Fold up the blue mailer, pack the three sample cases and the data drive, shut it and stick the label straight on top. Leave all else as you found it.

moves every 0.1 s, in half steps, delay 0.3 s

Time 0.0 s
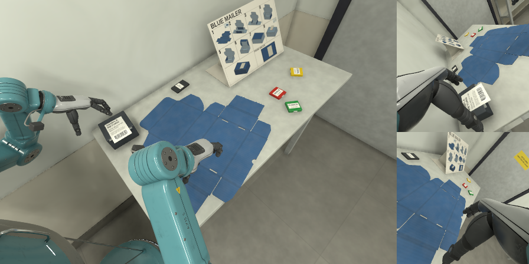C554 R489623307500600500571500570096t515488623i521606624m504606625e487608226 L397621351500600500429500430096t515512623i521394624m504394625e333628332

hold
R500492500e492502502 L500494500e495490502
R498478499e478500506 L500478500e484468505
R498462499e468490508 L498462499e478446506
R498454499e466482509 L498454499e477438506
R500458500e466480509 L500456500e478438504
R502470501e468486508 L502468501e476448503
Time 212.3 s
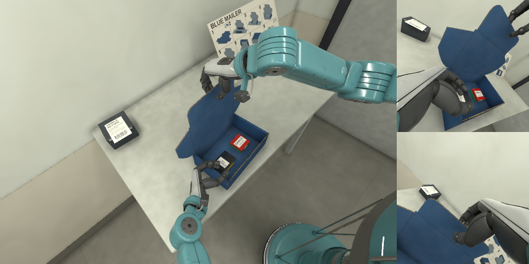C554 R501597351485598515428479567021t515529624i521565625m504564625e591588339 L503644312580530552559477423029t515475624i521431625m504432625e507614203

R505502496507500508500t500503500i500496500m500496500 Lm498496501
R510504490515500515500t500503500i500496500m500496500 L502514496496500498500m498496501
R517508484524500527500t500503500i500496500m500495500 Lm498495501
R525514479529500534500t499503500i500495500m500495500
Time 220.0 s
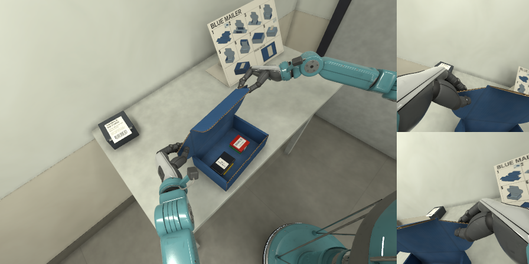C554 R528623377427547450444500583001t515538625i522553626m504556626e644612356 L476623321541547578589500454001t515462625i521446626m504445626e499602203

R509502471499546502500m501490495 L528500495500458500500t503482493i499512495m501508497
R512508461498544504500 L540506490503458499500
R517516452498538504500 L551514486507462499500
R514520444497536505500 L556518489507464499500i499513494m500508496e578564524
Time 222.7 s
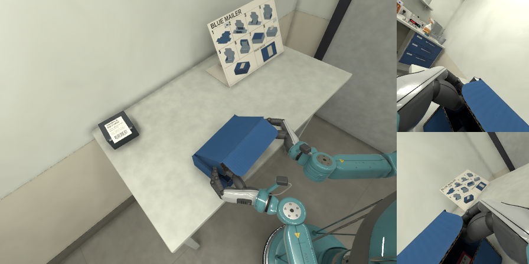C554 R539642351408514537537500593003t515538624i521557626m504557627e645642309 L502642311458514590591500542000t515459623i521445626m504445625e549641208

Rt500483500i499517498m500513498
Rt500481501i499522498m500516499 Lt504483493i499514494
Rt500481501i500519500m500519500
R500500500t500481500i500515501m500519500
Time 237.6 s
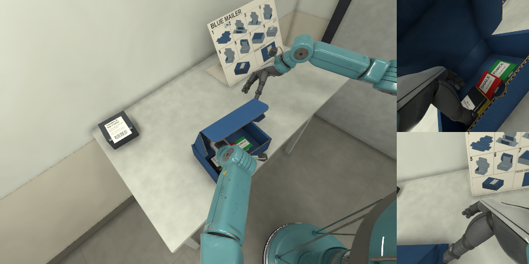C554 R538638389448570451478544587095t515492624i521601626m504602625e634605359 L504656331496600508540509409071t515496625i521411626m504410625e500591236

L496526500489478494500t500496500m500505500
L496524498491478495500t500497500i500503500m500505500
L498514499495486497500t500496500m500505500
Li501503500m500505500
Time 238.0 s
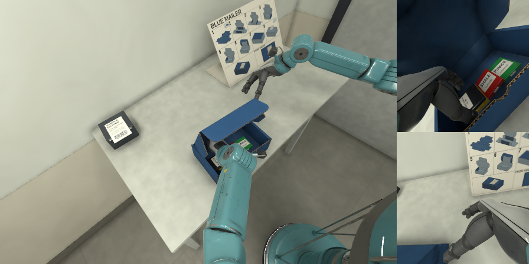C554 R538638389448570451478544587095t515492624i521601626m504602625e634605359 L503660331498600504549504413064t515493625i521413626m504415625e501592237

Lt500496500i501503500m500505500
Lt500496500i500504500m500505500
Lt500501500m499500500
Li500504500m500499500
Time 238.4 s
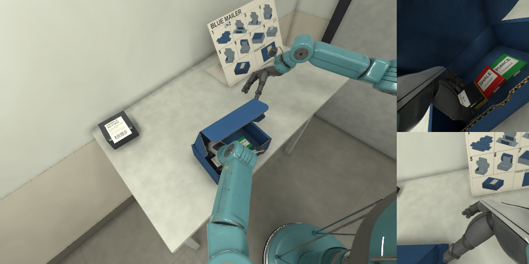C554 R538638389448570451478544587095t515492624i521601626m504602625e634605359 L503662330500600500556500417056t515489625i521416626m504421625e503594240

Li500505500
Li500506500
L502494501i500506500
L505488503t500496499i500502499m500502499
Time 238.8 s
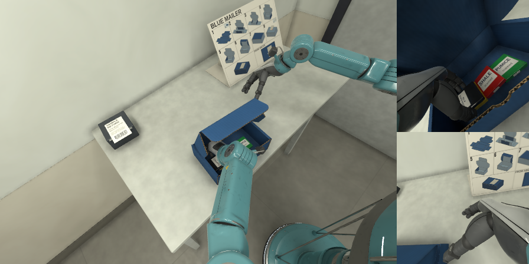C554 R538638389448570451478544587095t515492624i521601626m504602625e634605359 L503662330500600500556500417054t515490625i521421626m504421626e503594240

L511490508t501488499i500505499m500504499
L517494514t501482498i500508498m500505499
L518498512i500510498m500505499e506496515
L513502509t501483498i499512498m500506499e505496512
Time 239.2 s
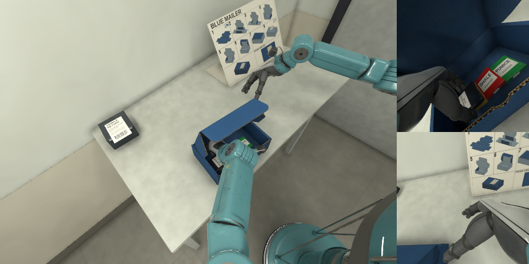C554 R538638389448570451478544587095t515492624i521601626m504602625e634605359 L504661331500600500556500417052t515490624i521424626m504422625e503593240

L506504506
L504508502m500506499
Li500512498
hold
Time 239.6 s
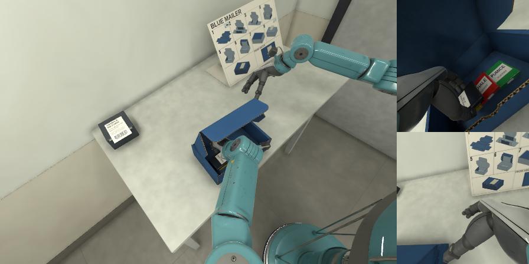C554 R538638389448570451478544587095t515492624i521601626m504602625e634605359 L507661333500600500556500417049t515488624i521424625m504423625e505593243

hold
Lt501491499i500506499m500503499
Lt500499500i499500500m500501500
Lt500501500i500499500m500499500
Lt500501500i500498500m500498500
Lt500502500i500498500m500497500
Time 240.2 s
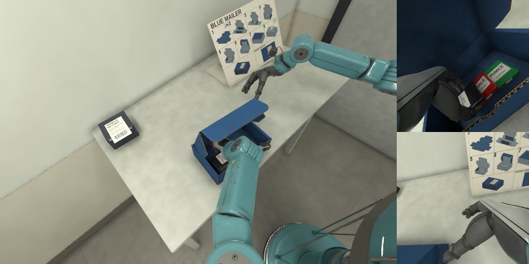C554 R538638389448570451478544587095t515492624i521601626m504602625e634605359 L507661333500600500556500417049t515488624i521424625m504424625e505593244

Lt500502500i500497500m500497500
Lt500506500i500491500m500492500
Lt500503500i500492500
Lt500501500
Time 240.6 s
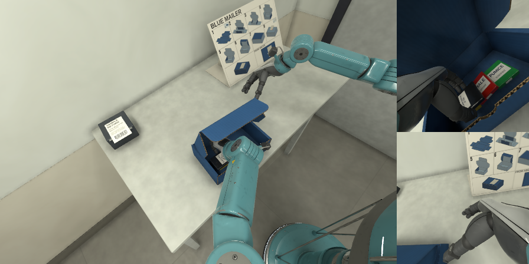C554 R538638389448570451478544587095t515492624i521601626m504602625e634605359 L507661333500600500556500417054t515490624i521422625m504422625e505593244

hold
hold
hold
L498494499504504502500
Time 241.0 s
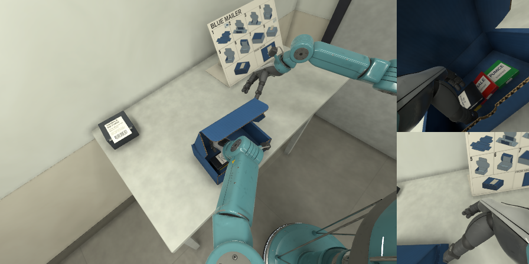C554 R538638389448570451478544587095t515492624i521601626m504602625e634605359 L507661333500600500556500417065t515494624i521414625m504414625e505593244

L497486496507514504500
L497480494509522505500
L498478495509524505500
L499482497507518504500
hold
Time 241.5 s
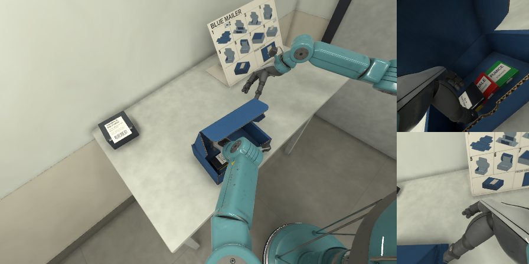C554 R538638389448570451478544587095t515492624i521601626m504602625e634605359 L507660333499600503552503415065t515494624i521414625m504414625e504593242

hold
hold
Rt500506500i500498500m500495500 L500486496517508507500t500493500i500505500m500505501
Rt500512500i500492500m500489500 L501470489533518511500t500488500i500511500m500511501
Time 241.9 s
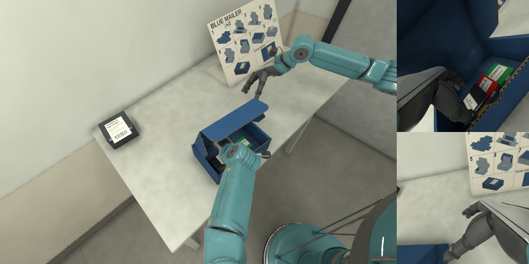C554 R538638389448570451478544587095t515492624i521601626m504602625e634605359 L507656332496600508541509409065t515494624i521414625m504414625e501591238

Rt500512500i500492499m500488500 L501464485539520512500t500487500i500512500m500512500
Rt500511500m500488500 L500462487541520513500t500489500i500512500m500512500
Rt500512500i500494499m500488500 L506456481539518512500t500491500i500505500m500505500
Rt500513500i500489500m500488500 L509452471537516511500t500498500i500505500m500505500
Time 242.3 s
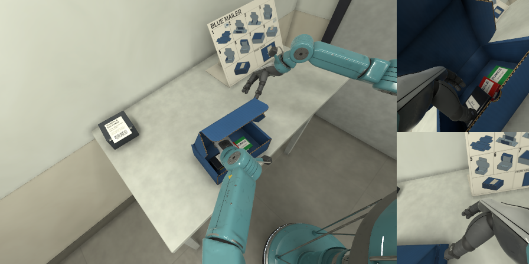C554 R538638389448570451478544587085t515497625i521597627m504598625e634605359 L507653332493598520534521408055t515488624i521418626m504418626e499593231

Rt500511500i500488500m500488500 L514452457532514508500t500498500
R504500500502502501500t500510500i500488500m500488500 L519458444524512506500i500503500e502510421
R525498495507508504500t500509500i500488500m500495500 L527468428512508502500t501493499i500506499m500503499
R547494484511518508500t500502500i500490500m500494500 L531480417505504498500t500499500i500501500m500501500
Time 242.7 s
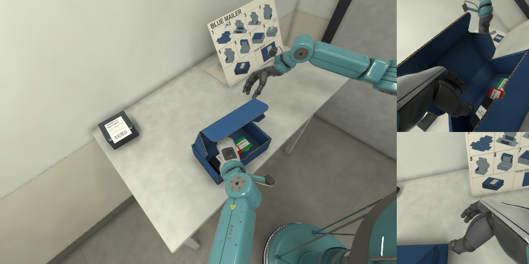C554 R538638389448570451478544587057t515512625i521587626m505582626e634605359 L507643328489587548519549415033t515477624i521429626m504429625e498599216

R561488458517526514500t500503500i500495500e601524493 L522486430507494490500t500499500i500499500m500499500
R563482434523532517500t500501499m500498499 L511490451511482483500
R555478411524534520500t500500499i500499500m500499500 L497490471515470476500t500501500m500499500
R540472397525538520500t500501500i500498500m500499500 L485488485521462470500e528538481
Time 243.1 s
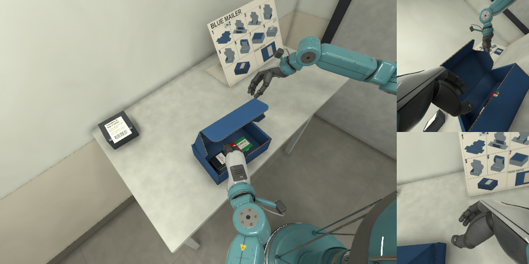C554 R543638388443570458482539590035t515522625i521572626m505572626e643608359 L513636314491581558513559420026t515474624i521434625m504432625e498600198

R522468387527540521500t500507499i500494499m500497500 L478488495523458465500
R505468386528540524500t501514498i500491498m500495499 L478488499525456466500
R476474396528540524500t500501500i500501500m499500500 L477488501525456466500
R449478409526540523500t500496501e383566414 L478488504525456466500
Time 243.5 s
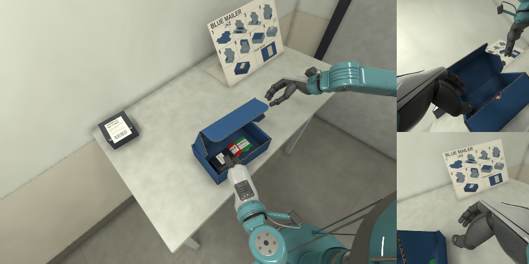C554 R554633371426566488503521598032t515523624i521569625m505569625e660615352 L513633307492575565538563432029t515475624i521431625m504431625e503606189

R448486436519530515500e400538437 L477490506523456467500
R469494469511516508500 L477492508523456467500
R489500494 L481490510524456468500e536542547
L481490510524456468500
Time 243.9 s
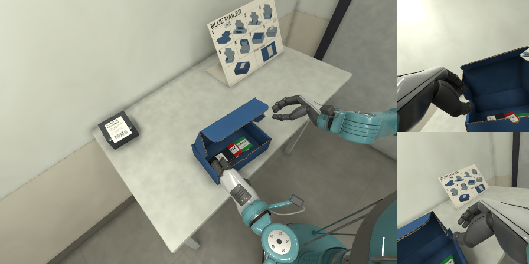C554 R550626350417551524530504595024t516528624i521567625m504567625e644630336 L507630307488565575572558462029t515475624i521431625m504431625e511617192

R498500499 L479490509524456468500
L478492511523456465500
L481492515523456465500
L483492516524456468500e540520574
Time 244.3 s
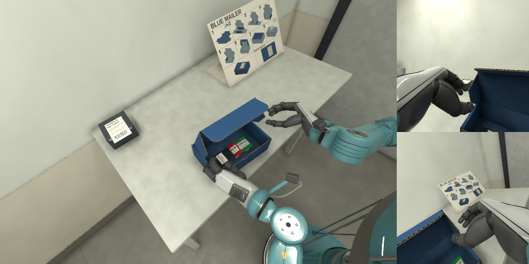C554 R546625347418547532537500593028t515525624i521569625m504568625e638632332 L502627309478556580592540498029t515475624i521431625m504431625e519626201

L486494513520464472500
L489496512513474480500
L493498508508484489500
hold
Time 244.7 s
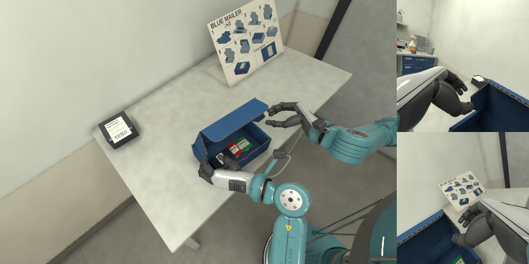C554 R546625347418547532536500593028t515525624i521569625m504568625e637632332 L497625312465549580593512534029t515475624i521431625m504431625e528632215

L500500500
hold
L500500500500500500500
hold
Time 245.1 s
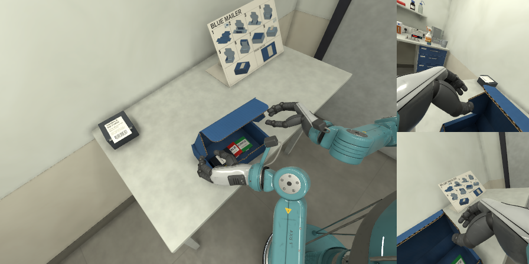C554 R546625347418547532536500593028t515525624i521569625m504568625e637632332 L496625313459547578589500546029t515475624i521431625m504431625e532633222

hold
R501500503 L500498500
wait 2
R486508513500506500500t500501500i500499500m500499500 L490508518500506500500t500499500i500501500m500501500
R472518526500514500500t500505500i500495500m500495500 L479516534500514500500t500496500i500505500m500505500
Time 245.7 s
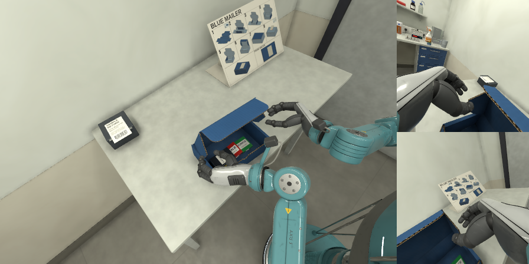C554 R546625347418547532536500593028t515525624i521569625m504568625e638632332 L495625313459547578589500546029t515475624i521431625m504431625e532633222

R465520531500518500500 L475522541500516500500
R469518529500516500500t500505500i500495500m500495500 L477520538500516500500t500496500i500505500m500505500
R482512517t500504500i500495500m500495500e478494499 L487512525500510500500t500496500i500505500m500505500
R494504506500502500500t500504500i500495500m500495500 Li500505500m500505500
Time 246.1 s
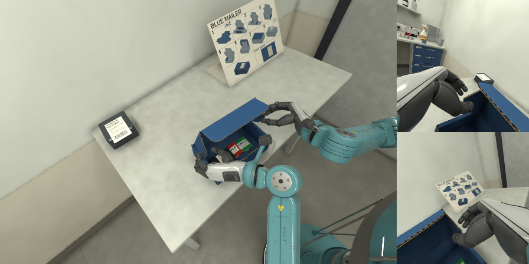C554 R542627351420547537542500591023t515528624i521566625m504566625e635632331 L493627318464547581591500541025t515473624i521434625m504433625e531632223

Rt500504500i500495500m500495500 Lt500497500i500505500m500505500
Rt499504500i500495500m500495500 Lt500496500i500506500m500505500
Rt499504500i500500499m500495500 Li500506500m500505500
R498500499t500504500i500501500m500495500 Lt500496500i500506500m500505500
